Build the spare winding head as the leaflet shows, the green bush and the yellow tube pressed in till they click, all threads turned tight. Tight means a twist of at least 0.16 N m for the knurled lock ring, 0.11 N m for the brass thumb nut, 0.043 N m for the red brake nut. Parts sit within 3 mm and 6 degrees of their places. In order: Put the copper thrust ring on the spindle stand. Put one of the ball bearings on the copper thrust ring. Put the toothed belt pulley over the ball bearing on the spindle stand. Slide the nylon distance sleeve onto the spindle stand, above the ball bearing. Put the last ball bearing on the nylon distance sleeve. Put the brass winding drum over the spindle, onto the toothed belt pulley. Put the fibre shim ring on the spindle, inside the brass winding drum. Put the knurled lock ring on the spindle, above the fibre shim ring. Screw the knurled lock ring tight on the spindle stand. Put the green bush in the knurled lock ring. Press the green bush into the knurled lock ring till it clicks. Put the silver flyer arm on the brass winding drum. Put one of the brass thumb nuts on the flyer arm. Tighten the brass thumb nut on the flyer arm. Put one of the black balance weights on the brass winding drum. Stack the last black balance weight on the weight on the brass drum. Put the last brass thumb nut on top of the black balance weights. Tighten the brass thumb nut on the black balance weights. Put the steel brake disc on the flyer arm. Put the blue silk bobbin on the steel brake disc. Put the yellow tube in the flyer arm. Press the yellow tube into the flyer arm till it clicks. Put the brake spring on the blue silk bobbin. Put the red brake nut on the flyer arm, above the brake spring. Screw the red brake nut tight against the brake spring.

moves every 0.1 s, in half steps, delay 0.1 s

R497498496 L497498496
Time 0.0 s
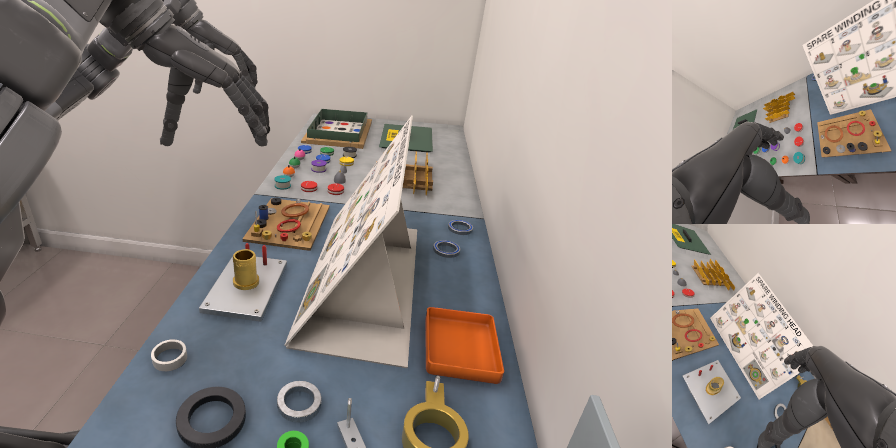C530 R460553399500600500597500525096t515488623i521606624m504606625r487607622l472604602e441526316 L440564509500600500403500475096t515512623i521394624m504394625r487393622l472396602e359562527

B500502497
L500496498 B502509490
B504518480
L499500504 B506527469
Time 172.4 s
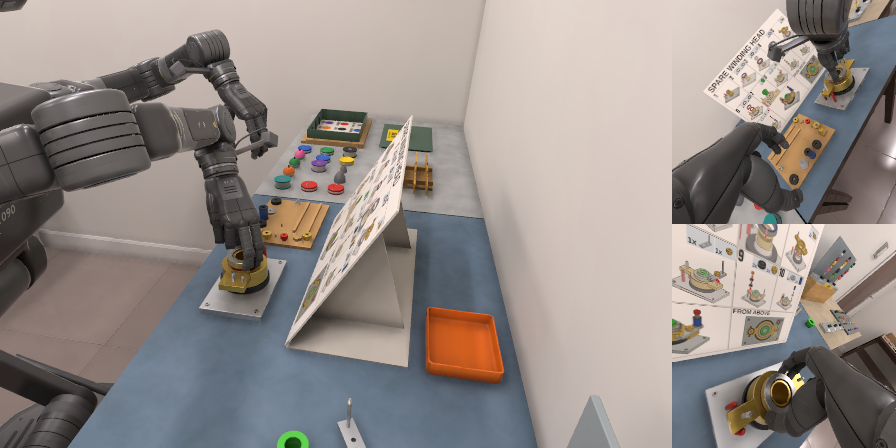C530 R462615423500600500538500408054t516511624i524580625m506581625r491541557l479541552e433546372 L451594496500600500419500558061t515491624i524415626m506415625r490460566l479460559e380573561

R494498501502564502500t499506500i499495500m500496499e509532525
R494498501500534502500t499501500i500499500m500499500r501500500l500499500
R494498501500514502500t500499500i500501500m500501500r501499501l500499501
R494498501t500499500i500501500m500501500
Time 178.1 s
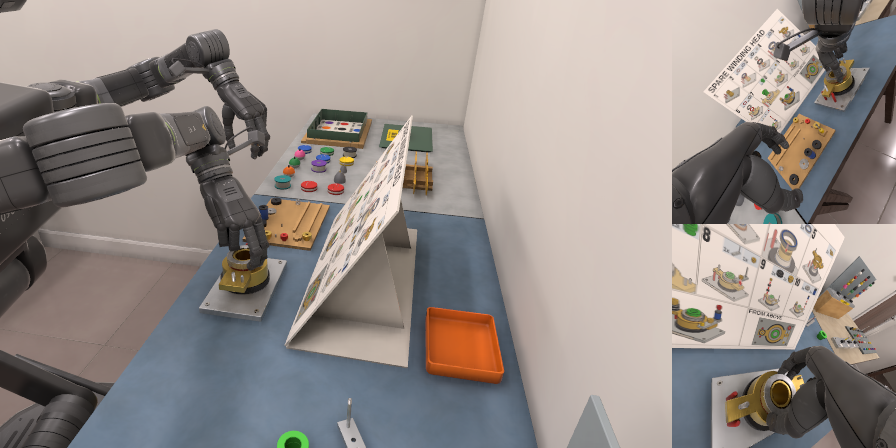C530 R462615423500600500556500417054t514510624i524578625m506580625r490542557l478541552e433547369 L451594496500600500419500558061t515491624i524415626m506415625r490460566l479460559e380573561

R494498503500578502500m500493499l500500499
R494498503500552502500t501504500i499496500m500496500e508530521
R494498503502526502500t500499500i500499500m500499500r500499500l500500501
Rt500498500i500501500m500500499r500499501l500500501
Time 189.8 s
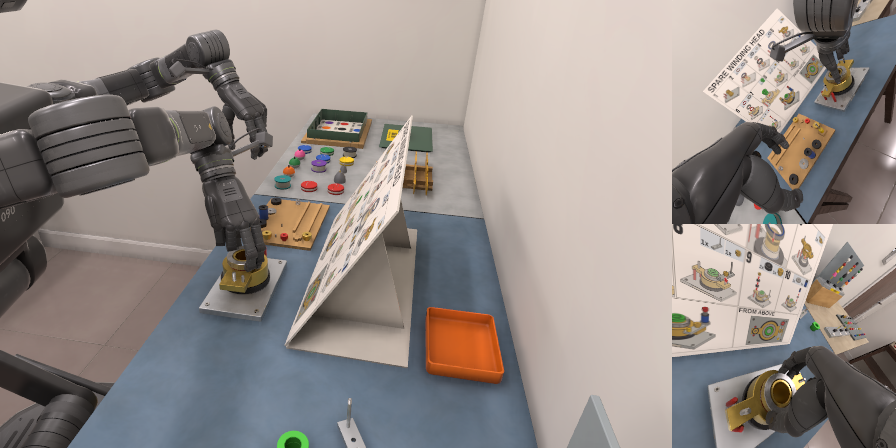C530 R462615423500600500545500411053t515512624i524579625m507580625r490542557l478541551e433546372 L451594496500600500419500558061t515491624i524415626m506415625r490460566l479460559e380574561

R492498501500560502500t500507500i500496500m500494500e508532523
R494498501500534502500t500501500i500499500m500499500r500500501l500499501
Rt499499500i500501500m501500500r500499501
Rt500498500m500501500
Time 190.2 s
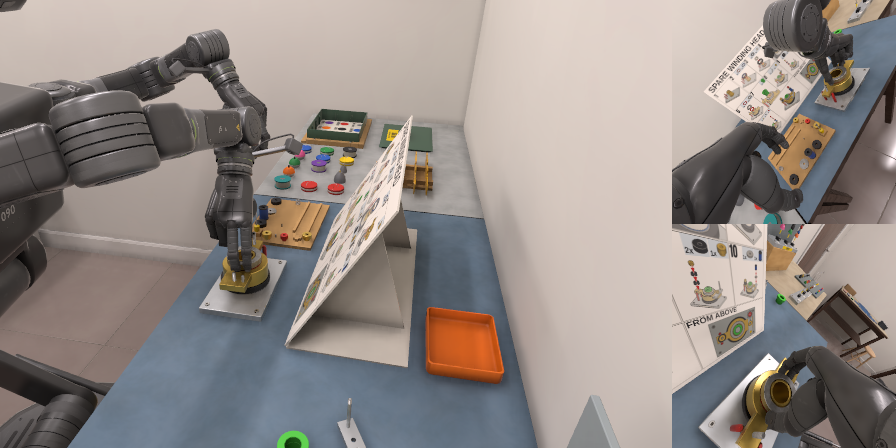C530 R462615423501600500501500400055t516511625i524580625m506581626r490542556l478542551e433548378 L451594496500600500418500558061t515491624i524415626m506415625r490460566l479460559e380573561

Rt500498500i500501500m500501500
Rt500497500i499502500m500502500
Rt500495500i499506500m500506499r500500502l501500501
Rt499497500i499506500r500498503l501499504
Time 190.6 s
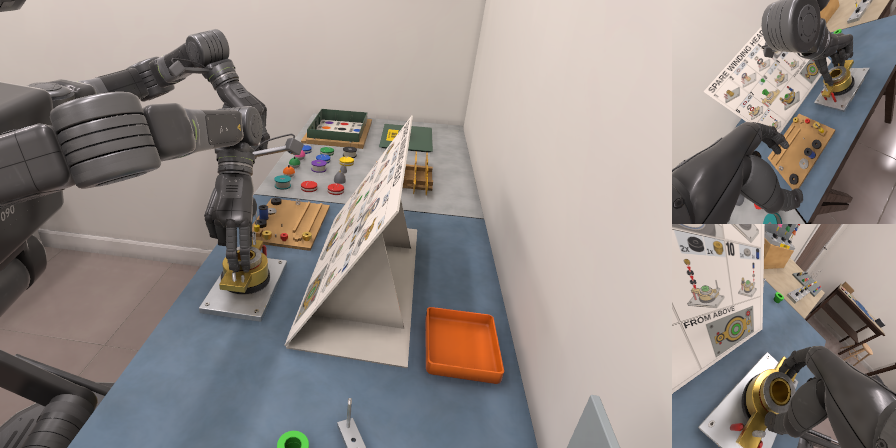C530 R461615423500600500500500400060t516509625i524583625m507584626r490541557l478541552e434548379 L451594496500600500418500558061t515491624i524415626m506415625r490460566l479460559e380573561

Ri500504500m500503500r500499506l500499503
Ri500501500l501497503
R498498498500482500500i500499500r500500502l501498503e495486495
R498498498500456500500r500500502e488466492
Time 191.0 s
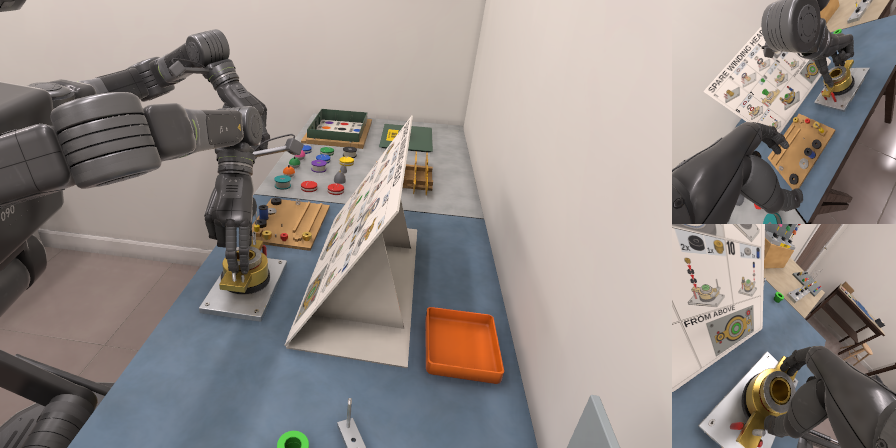C530 R461615423500600500500500400068t515506625i523589625m507589625r490540563l478539555e434549379 L451594496500600500418500558061t515491624i524415626m506415625r490460566l479460559e380573561

R498496498500428500500m500499500r500500502
R499496496502408500500r500500502l500500501e488462457
R499498496502398500500r500500502e493478438
R499496496500396500500l500501501
